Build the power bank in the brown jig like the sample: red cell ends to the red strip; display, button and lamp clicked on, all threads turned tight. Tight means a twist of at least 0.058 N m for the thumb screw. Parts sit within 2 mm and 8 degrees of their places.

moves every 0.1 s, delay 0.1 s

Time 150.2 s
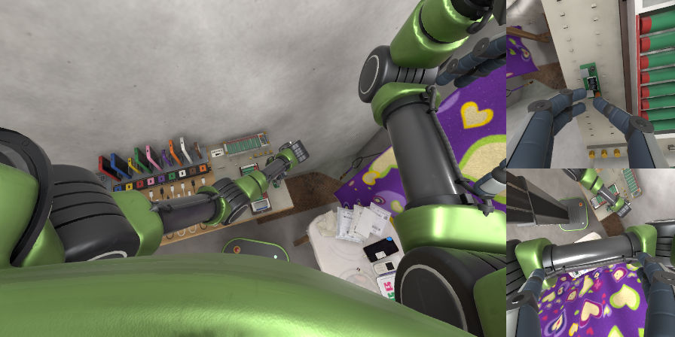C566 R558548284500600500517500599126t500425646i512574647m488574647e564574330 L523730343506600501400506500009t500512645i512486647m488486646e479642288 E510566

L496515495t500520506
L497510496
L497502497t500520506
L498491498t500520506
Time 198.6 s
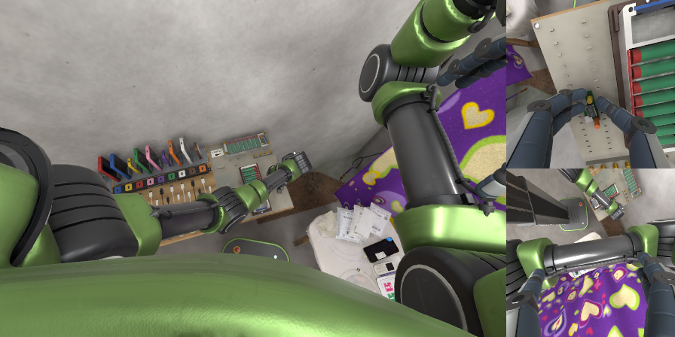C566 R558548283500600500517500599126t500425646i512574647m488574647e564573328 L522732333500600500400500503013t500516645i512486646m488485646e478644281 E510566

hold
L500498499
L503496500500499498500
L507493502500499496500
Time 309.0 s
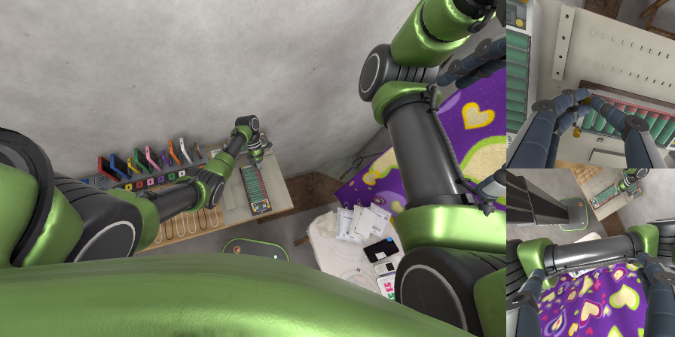C566 R558548283500600500517500599126t500425646i512574647m488574647e564573328 L500728356501600499517499402000t500507645i512489647m488494646e463641299 E510566

L497499498500564501500t500493497i500510497m500505498
L497499499500564501500
L497498499500565501500
L497499500500565501500
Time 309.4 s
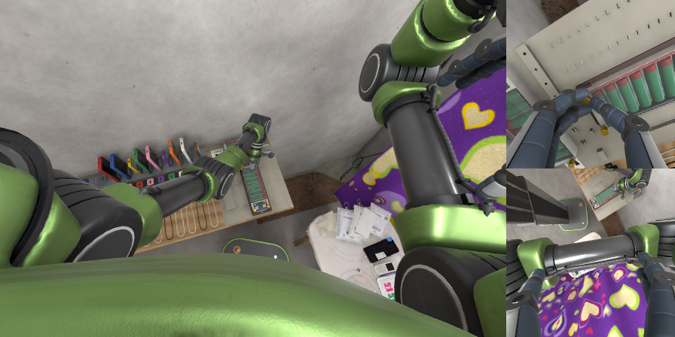C566 R558548283500600500517500599126t500425646i512574647m488574647e564573328 L499728356500600499454499411000t500507645i512489648m488495646e470637302 E510566

L497499500501565501500
L498499500501565501500
L498499500501565501500
L499499501501565501500i500512495
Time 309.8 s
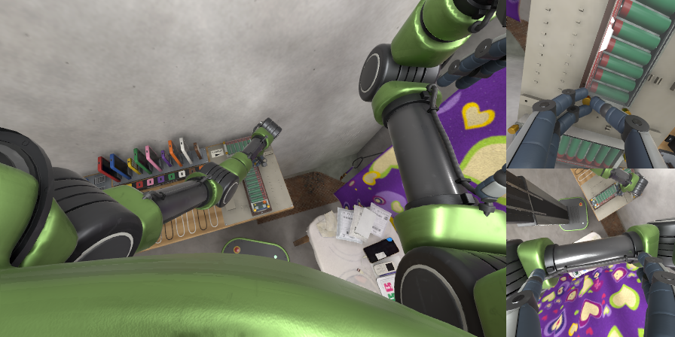C566 R558548283500600500517500599126t500425646i512574647m488574647e564573328 L498728357500600499406500466000t500508645i512487649m488496645e471640295 E510566

L499499501501565501500
L499499500501565501500i500513494m500501499
L499499500502566501500t500491496i500515494m500502499
L499499499502566501500
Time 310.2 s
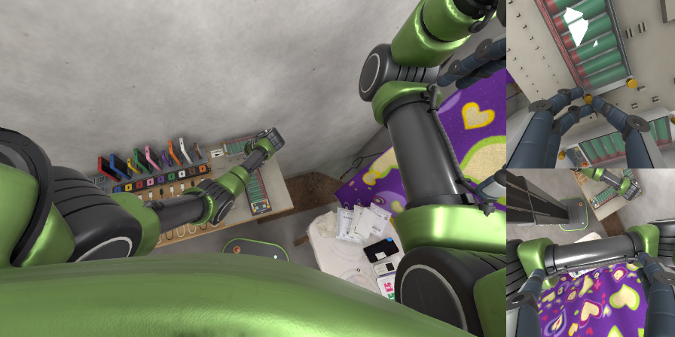C566 R558548283500600500517500599126t500425646i512574647m488574647e564573328 L499728358501600500408501539004t500510646i512479650m488498644e466646284 E510566

L498500498502566502500
L496501497502566502500
L493502496502566503500
L490503496501564503500
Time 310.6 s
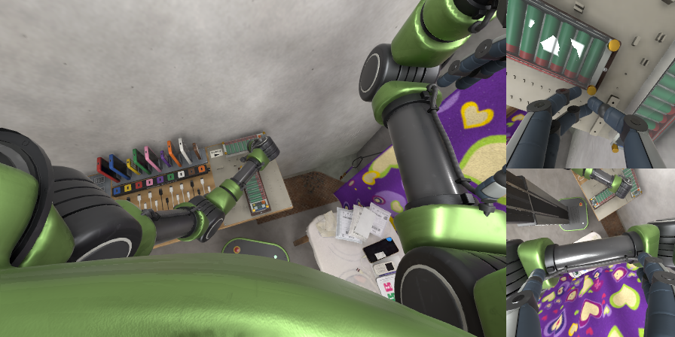C566 R558548283500600500517500599126t500425646i512574647m488574647e561573329 L501727360502600501467500594000t500504643i512479650m488496645e456651274 E510566

L487505496501561503500m500503499
L483506497501553503500
L482508497501544503500t500502501i500509498m500499501
L487506500501531502500
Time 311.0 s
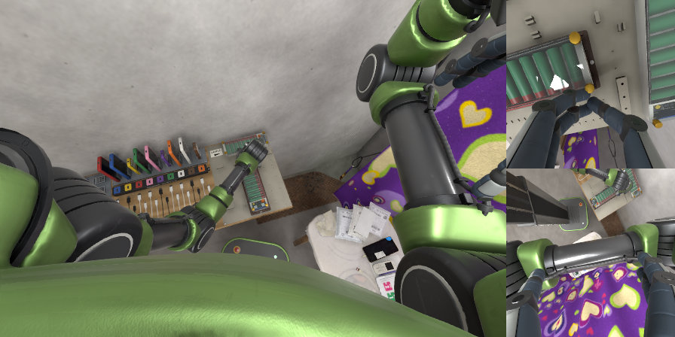C566 R557548284500600500517500599126t500425646i512574647m488574647e561573330 L500727359501600499519500598000t500505644i512488647m488496645e451653270 E510566

L493503504501521501500t500499500i500507498
Lt500495498i500511497m500503499
Lt500491496i500511496m500504498
L498500498501502500500i500508497
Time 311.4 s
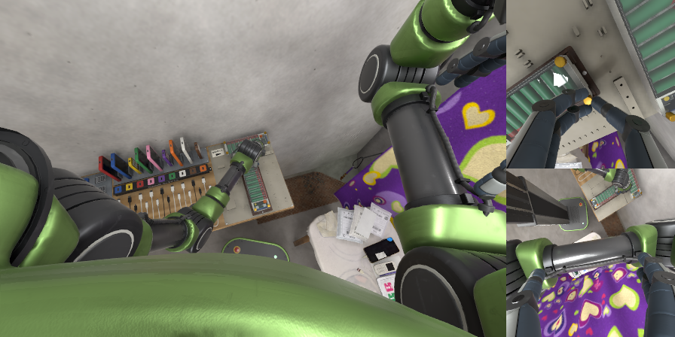C566 R558548284500600500517501599126t500425646i512574647m488574647e564573328 L500728359500600499537501593000t500508645i512489647m488496646e453653268 E510566

Lt500491496i500508497
L499500498
hold
Lt500494497i500506498m500502499
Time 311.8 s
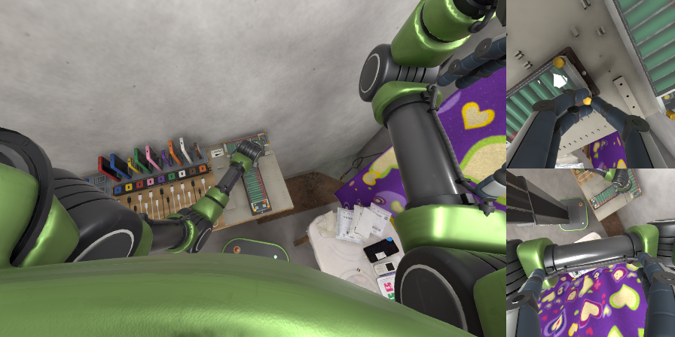C566 R558548283500600500517500599126t500425646i512574647m488574647e564573329 L500728359500600500538500593000t500508645i512489647m488497645e452653268 E510566

Lt500498500i500502500m500501500
L499500499500497500500t500501500i500499500m500499500
L499497500501489499500t500502500i500497500m500497500
L499495501502478499500t500503500i500496500m500496500
L498492502502463499500t500504500i500495500m500494501
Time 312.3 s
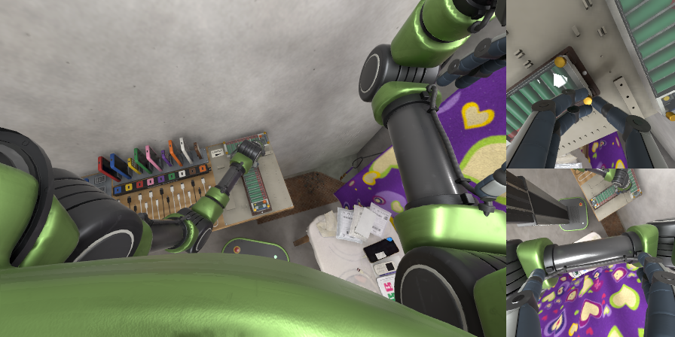C566 R558548284500600500517500599126t500425646i512574647m488574647e564573329 L500728359500600500531500595003t500511646i512487647m488495645e453653268 E510566

L497491502502451500500t500505500i500495499m500490501
L497492500501440500500i500499499m500489501
L497495499501434500500m500494501
L498498498501430500500t500501500
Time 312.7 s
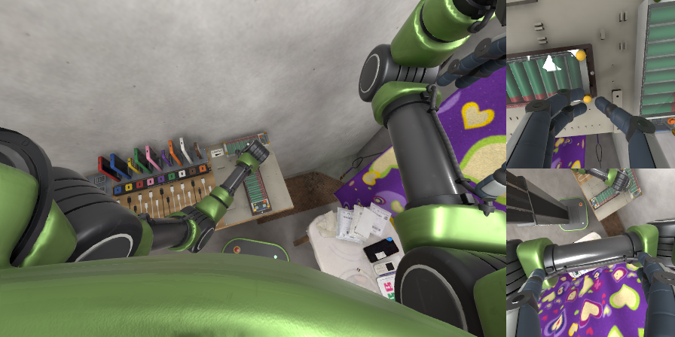C566 R558548284500600500517500599126t500425646i512574647m488574647e564573329 L499726359500600501475499597015t500516646i512483647m488485646e457652272 E510566

L498499498500429501500i500501500
L498499497500429501500m500501500
L498498496499429501500
L499498495499429500500
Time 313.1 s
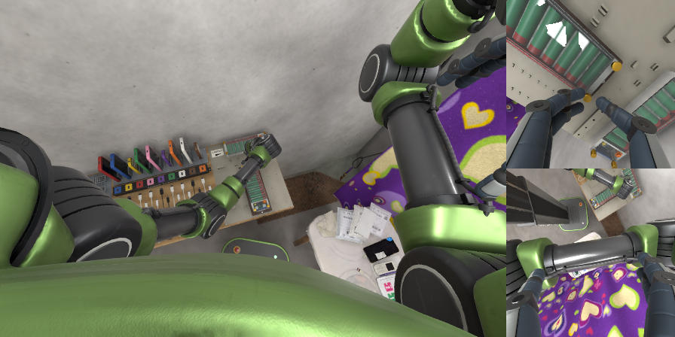C566 R558548284500600500517500599126t500425646i512574647m488574647e564573328 L498726358499600501412499547015t500516646i512484647m488484647e466647283 E510566

L499498495499429500500
L500499495499429501500
L500499496499429501500
L501499496502429497500
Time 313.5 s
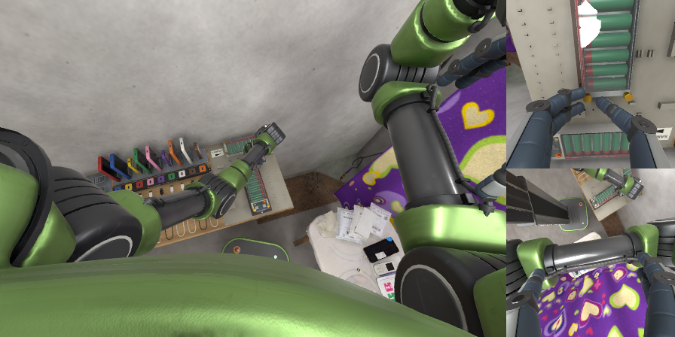C566 R558548283500600500517500599126t500425646i512574647m488574647e564573328 L498726357499600500406499466015t500516646i512484647m488485647e471640296 E510566

L501499496505429494500
L501499497502429497500
L501499498495429501500
L502499499493429501500
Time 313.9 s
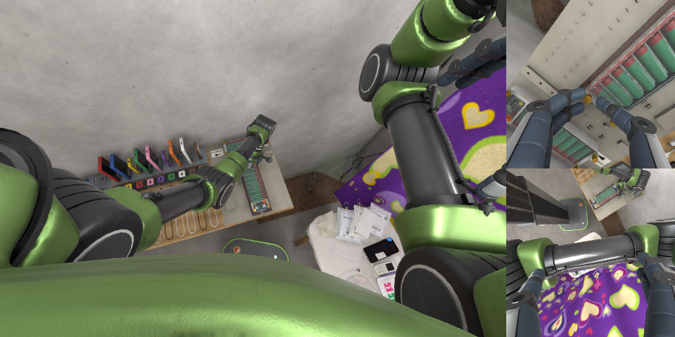C566 R558548283500600500517500599126t500425646i512574647m488574647e564573328 L499726356501600503462504408015t500516646i512484647m488485647e467640299 E510566

L502499499495430500500
L502499499499430499500
L502498499500429499500
L502498499500429499500
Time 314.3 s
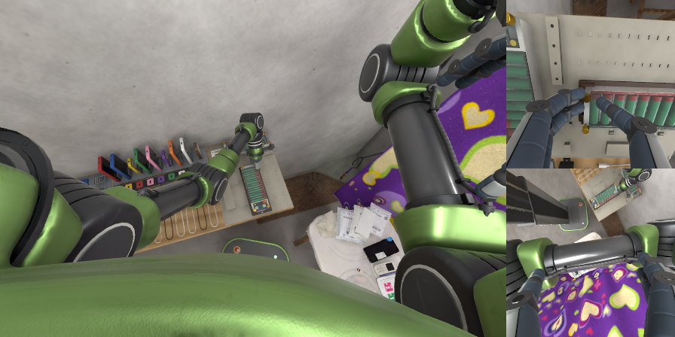C566 R558548283500600500517500599126t500425646i512574647m488574647e564573328 L500726356500600499542499409015t500516646i512484647m488485647e460643295 E510566

L502498500500429499500
L501499501500429499500
L501499502501429499500
L501499502501429499500
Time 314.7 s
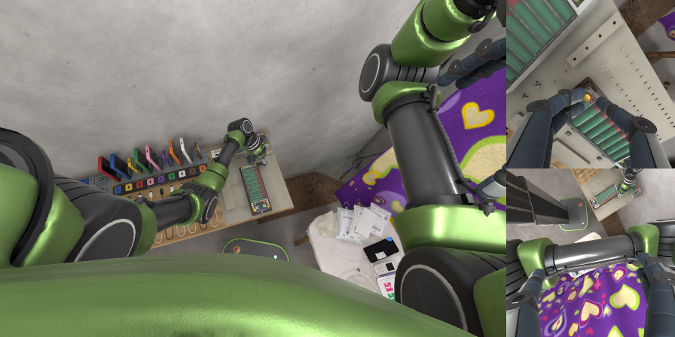C566 R558548283500600500517500599126t500425646i512574647m488574647e564573329 L501725357501600499596499470015t500516646i512484647m488485647e455649282 E510566

L501499502501430499500
L500501502501433499500
L499503501501438500500
L498505500501448501500
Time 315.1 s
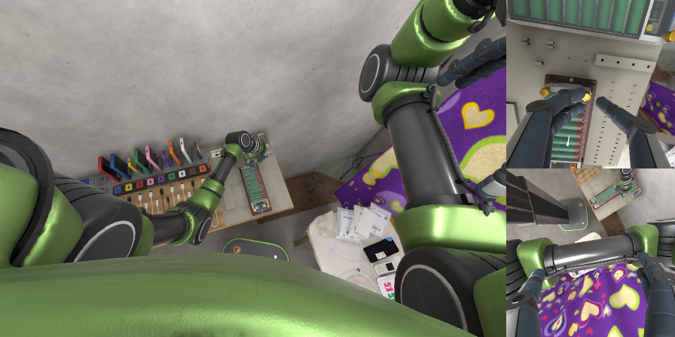C566 R558548283500600500517500599126t500425646i512574647m488574647e564573329 L500726358501600500587499549015t500516646i512484647m488485647e452652270 E510566

L498506499500460501500
L498504499500475501500
L499503499
hold
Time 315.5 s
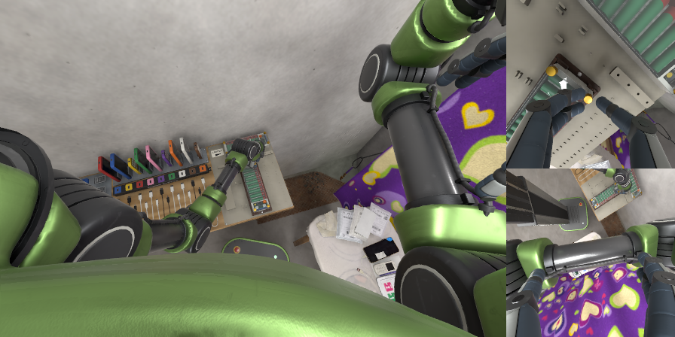C566 R558548284500600500517500599126t500425646i512574647m488574647e564573329 L500727358500600500558500582015t500516646i512484647m488485647e452653268 E510566

L500500499500499500500
hold
hold
L499500498t500494500i500505500m500505500
hold
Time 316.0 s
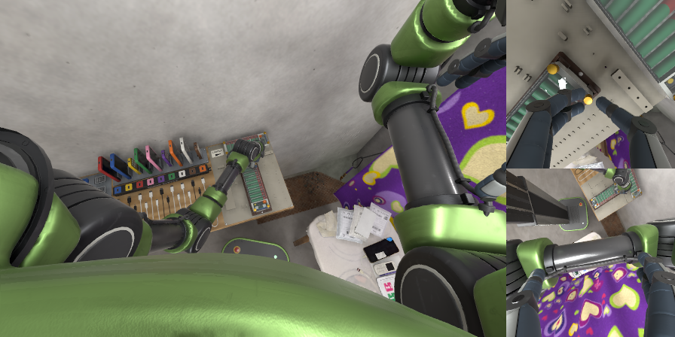C566 R558548283500600500517500599126t500425646i512574647m488574647e564573329 L500728358500600500556500583013t500515646i512485647m488486647e452653268 E510566

Lt500494500i500505500m500505500
L500500500i500505500m500505500
L500500500500503500500t500500499i500501500m500505500
L501500500501508500500m500505499
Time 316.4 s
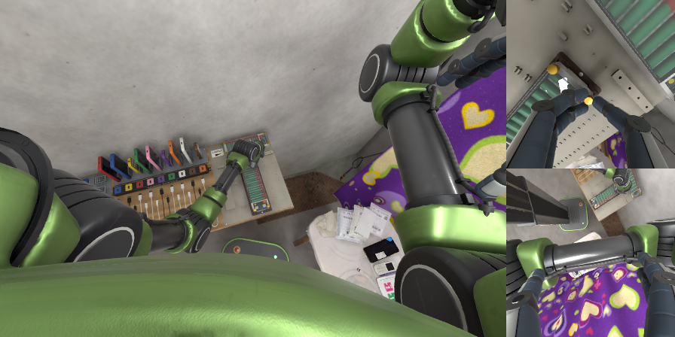C566 R558548284500600500517500599126t500425646i512574647m488574647e564573329 L500728358500600500557500582004t500511646i512489647m488492647e452653268 E510566

L502499499501517500500t500496498i500504498m500501499
L502498499501526499500t500492498i500507498m500503498
L502498499501538499500t500492498i500507498
L502498498501548499500
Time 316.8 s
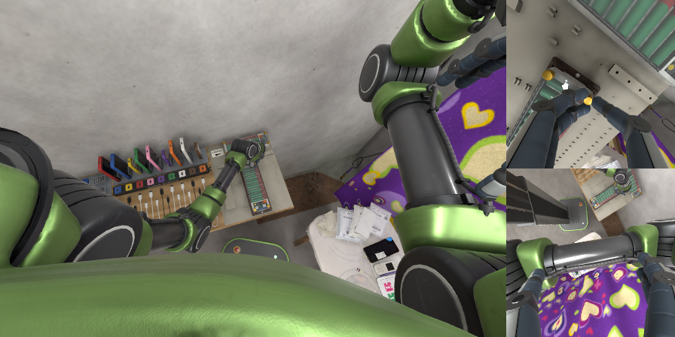C566 R558548284500600500517500599126t500425646i512574647m488574647e564573328 L500728358500600501581499559001t500509645i512489647m488494646e452653270 E510566

L501499497501556499500i500507497
L501499496500561499500
L500499496500563499500i500508497m500502499
L499499496499564500500t500493497i500509497m500503499
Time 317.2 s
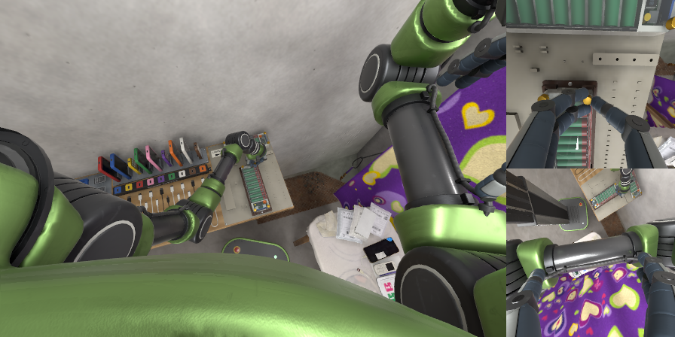C566 R558548283500600500517500599126t500425646i512574647m488574647e564573328 L501728357501600501600499502000t500509645i512488647m488494645e454651278 E510566

L499499496499564500500i500510496
L499499496499564500500t500492496
L498498496499564500500i500511496
L498498496499564500500
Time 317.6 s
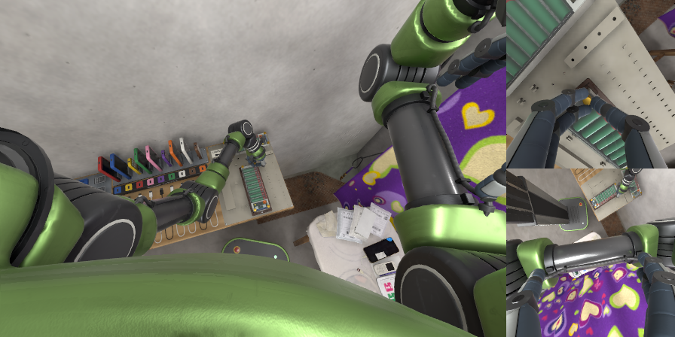C566 R558548283500600500517500599126t500425646i512574647m488574647e564573328 L500728356501600500574499433000t500508645i512488647m488495645e458646291 E510566

L497499496499564500500t500493497
L497499497499564500500
L497499497499564500500
L497498498500564500500
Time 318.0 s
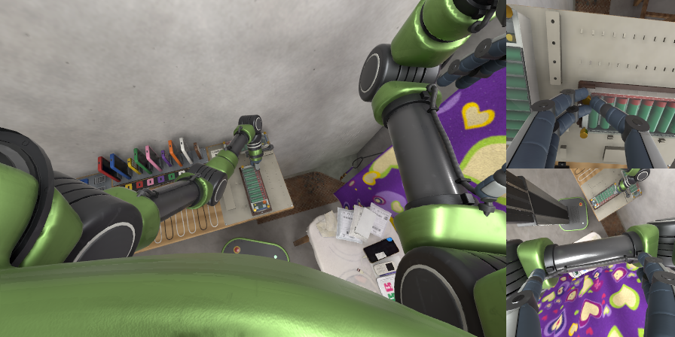C566 R558548283500600500517500599126t500425646i512574647m488574647e564573328 L499728356500600499499499400000t500507645i512488647m488495645e465639300 E510566

L497499499500564500500
L497499499500564500500
L497499500500565501500
L498498500500565501500
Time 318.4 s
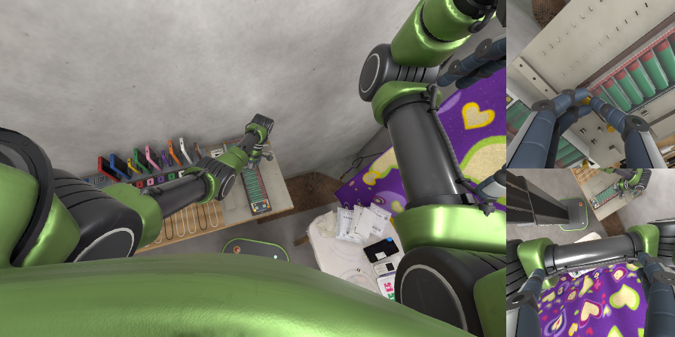C566 R558548283500600500517500599126t500425646i512574647m488574647e564573328 L498728356500600499431499428000t500507645i512488647m488495645e470637301 E510566

L498499500500565501500
L498499500500564501500
L499499500501564500500t500493497i500509496m500503499
L500499501501565500500
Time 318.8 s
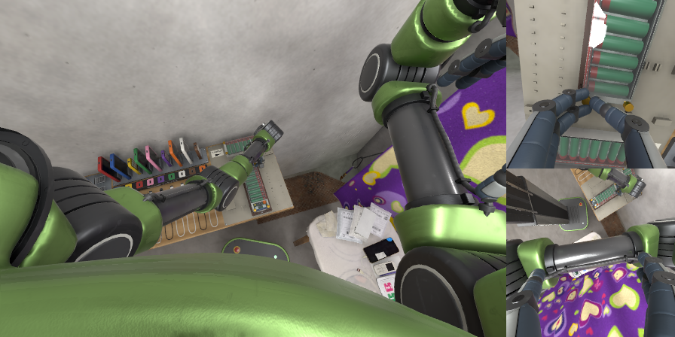C566 R558548283500600500517500599126t500425646i512574647m488574647e564573328 L497728357499600499401499484000t500507645i512490647m488496645e470642292 E510566

L500499501501565500500
L501498501501565500500
L501498501501565500500
L502498501502565500500
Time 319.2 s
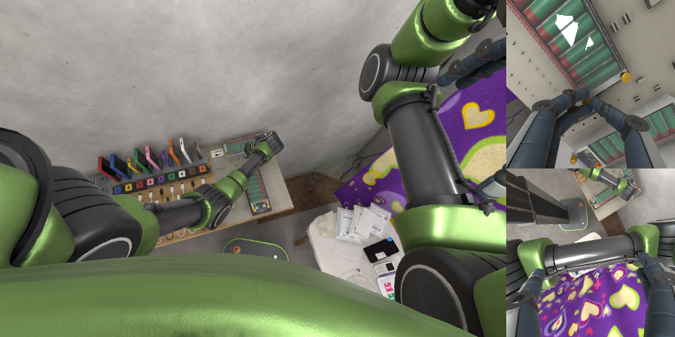C566 R558548283500600500517500599126t500425646i512574647m488574647e564573328 L498728358499600499423499564000t500507645i512490647m488496645e464648281 E510566

L502499501502565499500
L503499501502564499500
L503499500502562499500
L502499499501559499500
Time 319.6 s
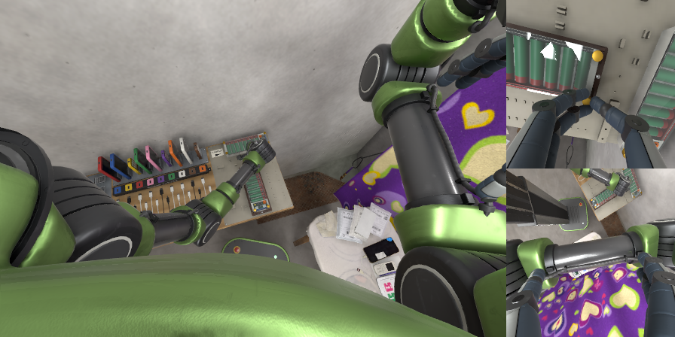C566 R558548283500600500517500599126t500425646i512574647m488574647e564573328 L499728359498600500486500599000t500508645i512490647m488497645e457652272 E510566

L502499498501550498500
L501499498500541498500
L501499497500529498500
L501499497500519499500
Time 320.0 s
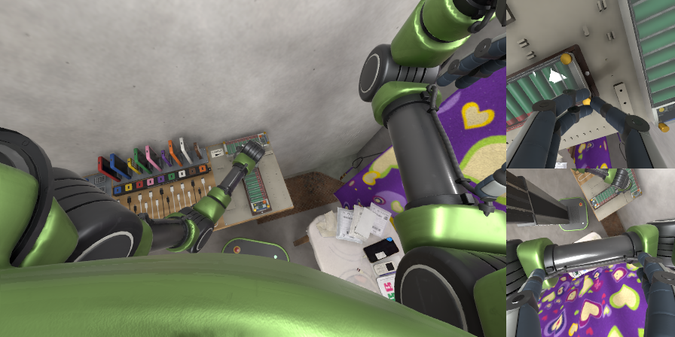C566 R558548283500600500517500599126t500425646i512574647m488574647e564573328 L499728359499600500529501596000t500508645i512490646m488497645e453653268 E510566

L500499498500510499500
hold
hold
hold
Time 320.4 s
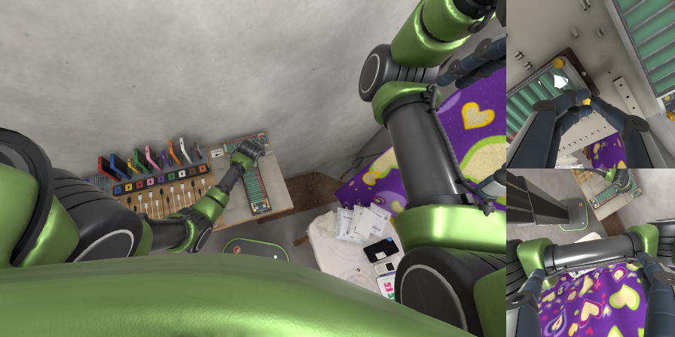C566 R558548283500600500517500599126t500425646i512574647m488574647e564573328 L499728359499600500538501593000t500508645i512490646m488497645e452653268 E510566

hold
L499499499500500500500
hold
hold
hold
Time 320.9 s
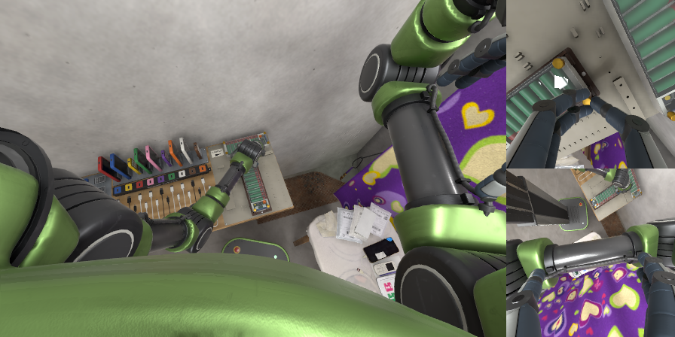C566 R558548283500600500517500599126t500425646i512574647m488574647e564573328 L499728359498600499538501592000t500508645i512490646m488497645e453653269 E510566

L499500498t500493497m500501499
L499499498501497498500t500498498i500503498m500496500
L499497499502489498500t500505500i500497499m500491501
L499494500502478498500t500508501i500494500m500488502
L498491500502464498500t500508501m500487503
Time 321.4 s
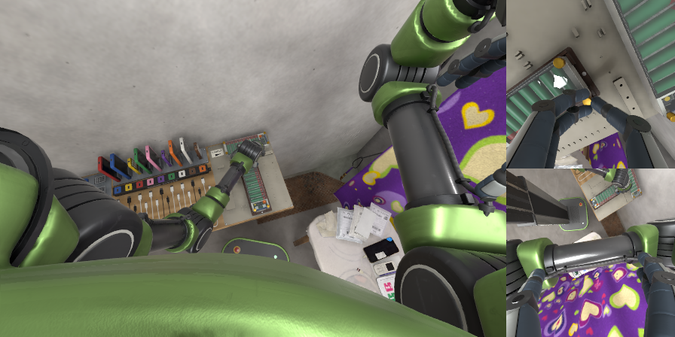C566 R558548283500600500517500599126t500425646i512574647m488574647e564573328 L499728359499600500532500595002t500510645i512489646m488495644e453653268 E510566

L497490501502451499500i500496501m500488503
L497492500502441499500t500502500
L498494500502434500500i500499500m500499500
L498497498501431500500i500501500m500502500
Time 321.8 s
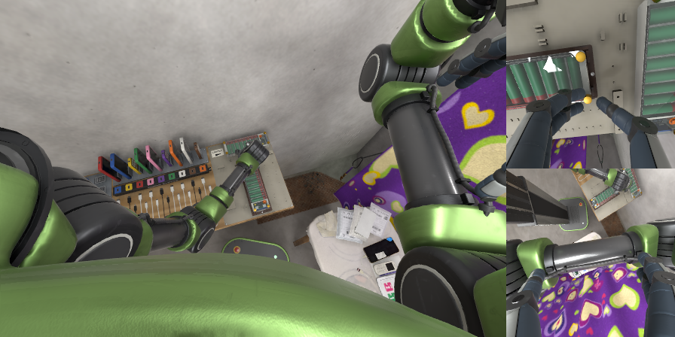C566 R558548284500600500517500599126t500425646i512574647m488574647e564573329 L499726359500600501476499597017t500517645i512484647m488482647e457652272 E510566

L498498498500429500500i500501500
L498499497500429500500
L498499496500429501500
L499499495499429501500
